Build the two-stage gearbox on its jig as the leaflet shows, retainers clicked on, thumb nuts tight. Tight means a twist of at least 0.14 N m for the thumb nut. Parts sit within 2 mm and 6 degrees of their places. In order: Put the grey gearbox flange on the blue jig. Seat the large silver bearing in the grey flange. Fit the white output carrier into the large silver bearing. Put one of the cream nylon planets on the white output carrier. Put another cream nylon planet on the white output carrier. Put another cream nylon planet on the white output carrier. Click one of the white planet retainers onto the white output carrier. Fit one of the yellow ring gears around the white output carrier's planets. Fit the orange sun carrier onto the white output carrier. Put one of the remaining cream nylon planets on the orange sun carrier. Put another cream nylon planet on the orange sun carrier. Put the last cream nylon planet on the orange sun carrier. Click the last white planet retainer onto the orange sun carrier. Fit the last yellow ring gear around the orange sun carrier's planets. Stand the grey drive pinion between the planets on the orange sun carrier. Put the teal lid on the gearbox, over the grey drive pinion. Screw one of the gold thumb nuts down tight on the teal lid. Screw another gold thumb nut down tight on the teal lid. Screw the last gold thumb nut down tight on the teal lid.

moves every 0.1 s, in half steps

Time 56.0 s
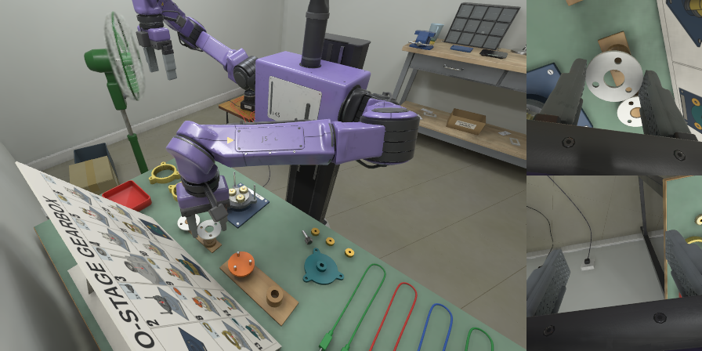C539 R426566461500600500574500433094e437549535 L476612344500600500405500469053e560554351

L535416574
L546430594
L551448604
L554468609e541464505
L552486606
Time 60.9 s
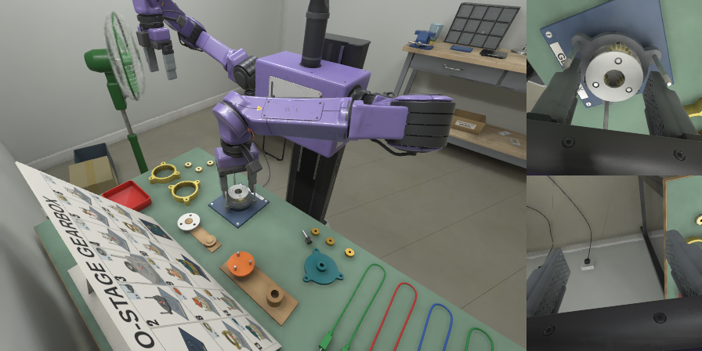C539 R426566461500600500574500433094e437549535 L490612374500600500405500469068e571546350

hold
hold
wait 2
L500482500
L500466500
L500446500e505480509
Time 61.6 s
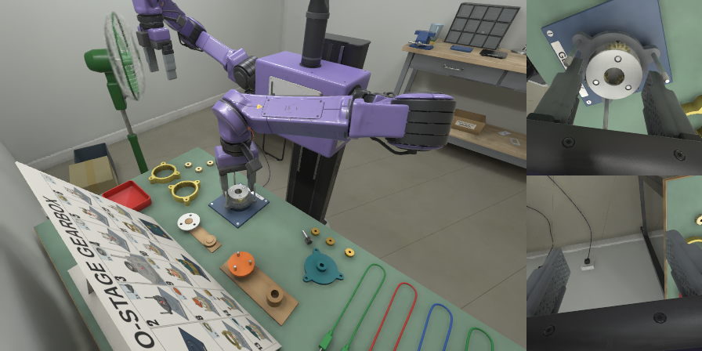C539 R426566461500600500574500433094e437549535 L490610374500600500405500469059e571545350

L496440502e499478512
L478446505e481480515
L453460509e457482521
L423478516e427490528
L399492523e403500536
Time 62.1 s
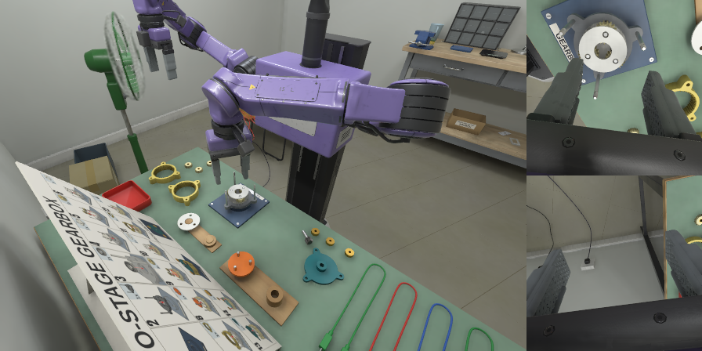C539 R427566461500600500574500433094e437549535 L486601375500600500405500469059e566542354

L383506527e389512543
L376516528e384522551
L380526526e387530556
L388532524e397536557
L407534521e416536552
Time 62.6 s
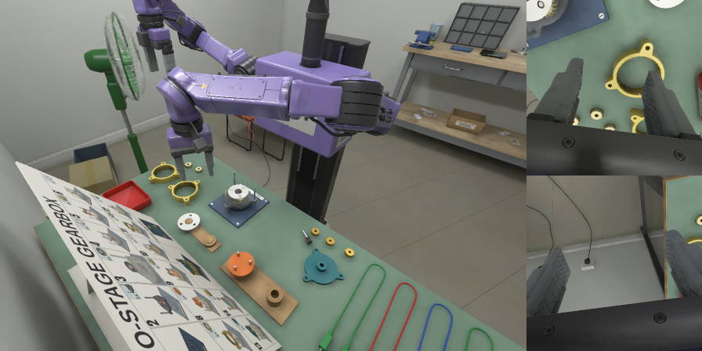C539 R426566461500600500574500433094e437549535 L462603380501600500405501469059e544546364

L429532515
L457522509
hold
hold
hold
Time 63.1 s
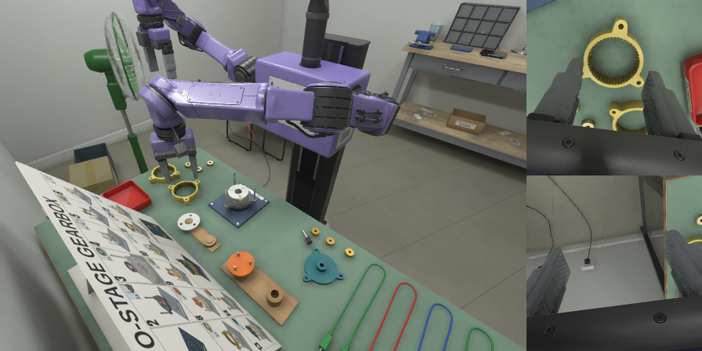C539 R426566461500600500574500433094e437549535 L453607382500600500405500469059e536550369

hold
hold
L500500500500500500531
hold
hold
